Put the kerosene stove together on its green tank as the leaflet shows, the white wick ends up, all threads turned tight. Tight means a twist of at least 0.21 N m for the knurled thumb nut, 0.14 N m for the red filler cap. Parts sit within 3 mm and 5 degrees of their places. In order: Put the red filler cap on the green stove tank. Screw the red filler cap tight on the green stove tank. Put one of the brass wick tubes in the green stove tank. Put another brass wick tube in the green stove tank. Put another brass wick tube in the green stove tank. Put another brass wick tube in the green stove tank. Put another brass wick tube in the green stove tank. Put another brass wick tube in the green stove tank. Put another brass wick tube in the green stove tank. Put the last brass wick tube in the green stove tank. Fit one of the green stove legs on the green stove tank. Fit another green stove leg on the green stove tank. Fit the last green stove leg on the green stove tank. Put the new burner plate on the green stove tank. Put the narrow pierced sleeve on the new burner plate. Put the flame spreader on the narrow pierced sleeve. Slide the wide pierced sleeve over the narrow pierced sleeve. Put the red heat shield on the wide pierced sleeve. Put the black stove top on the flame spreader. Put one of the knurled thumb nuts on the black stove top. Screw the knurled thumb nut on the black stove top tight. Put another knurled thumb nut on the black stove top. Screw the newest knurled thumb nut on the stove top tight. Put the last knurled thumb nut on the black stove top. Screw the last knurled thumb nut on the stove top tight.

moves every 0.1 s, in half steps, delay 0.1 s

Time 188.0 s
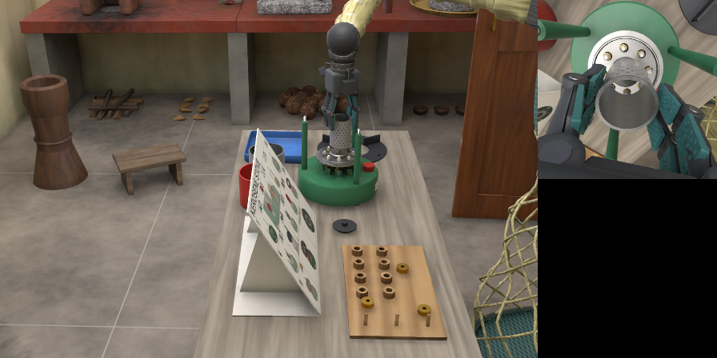C527 R548678680500600500593500536058e594602790

R500506498
hold
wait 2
R502500500
R502504500
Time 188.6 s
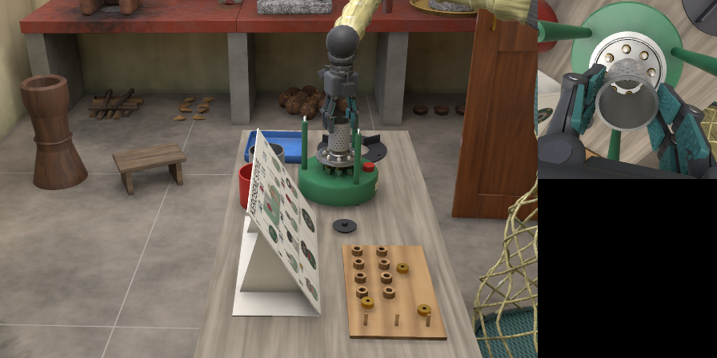C527 R547680680499600500593501536058e594602790

R500508500
R500510500
R500510500
R500510500
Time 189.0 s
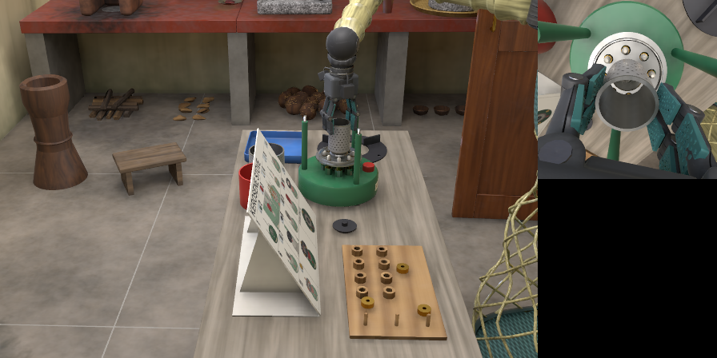C527 R547681681499600500593500536058e594603790

R502510500
R502510500
R500510500
R500510500e500514500
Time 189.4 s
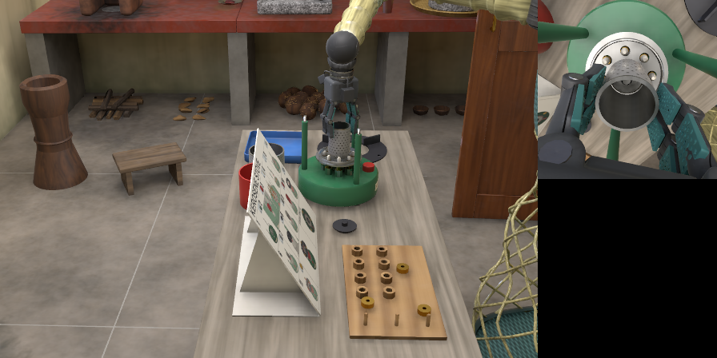C527 R547684681499600500593500536058e594604790

R500508498e500510502
R502508500
R502506498
hold
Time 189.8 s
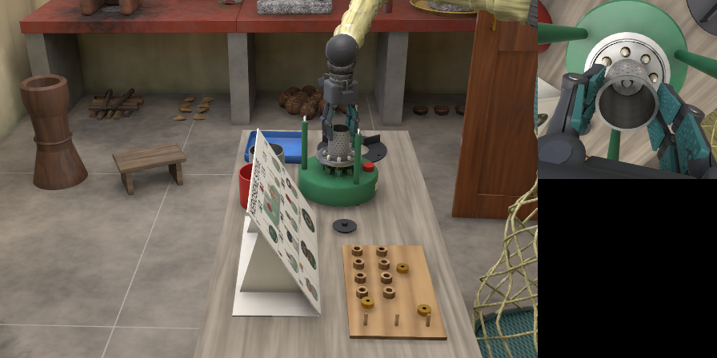C527 R547686681499600500593501536058e593605790

hold
R500500500
hold
R500500500500500500518
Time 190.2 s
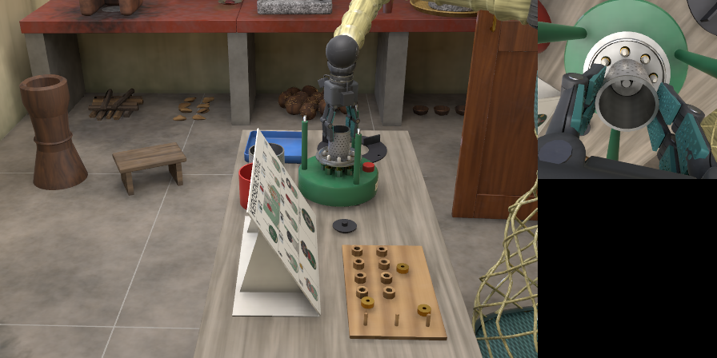C527 R547686681500600500593500536058e593605789

hold
hold
hold
R502490498
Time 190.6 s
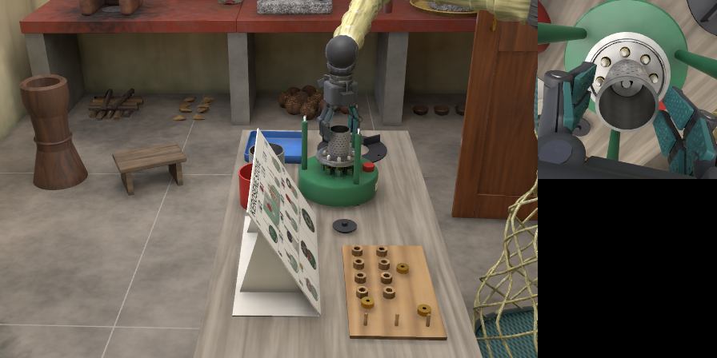C527 R547686681500600500593500536076e593605790

R500476498
R505460491
R513452478
R522450454
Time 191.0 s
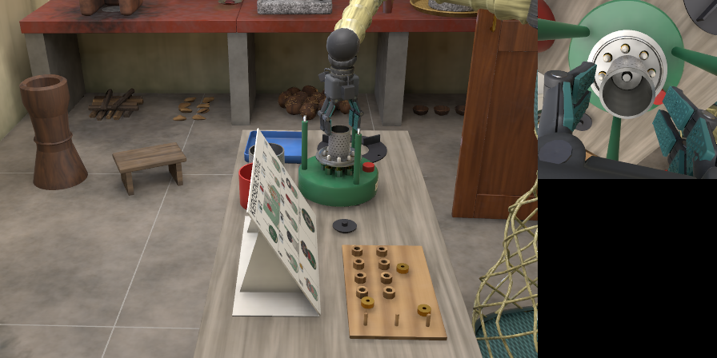C527 R549679679499600500593501536076e593602789

R532454429e468484460
R535460408500500500504e455488440
R530464397
R515472395
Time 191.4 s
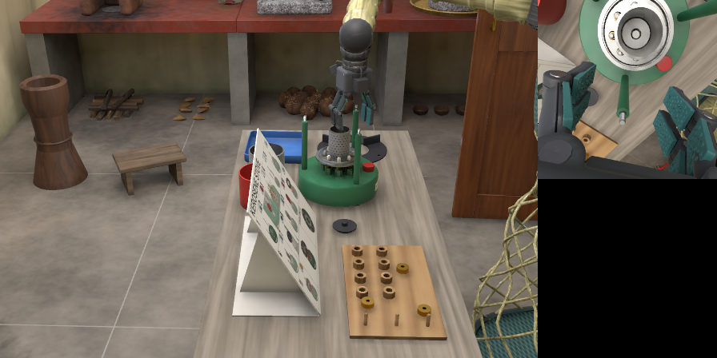C527 R555670663499600500593501536080e587599781

R503484393
R489504396e448504404
R479534406
R475562421
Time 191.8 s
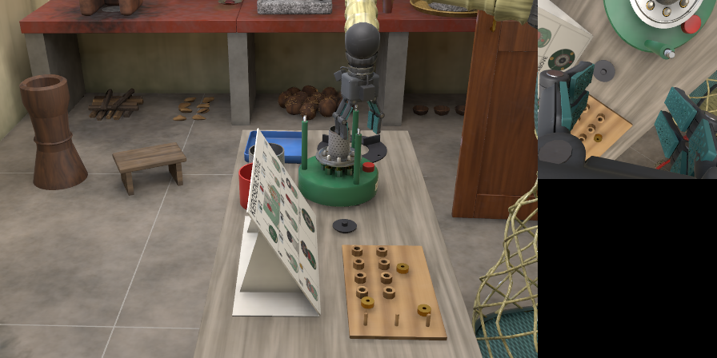C527 R555669641500600500593500536080e575596761

R475582439
R480598458e481554452
R484606474e487560467
R488604486
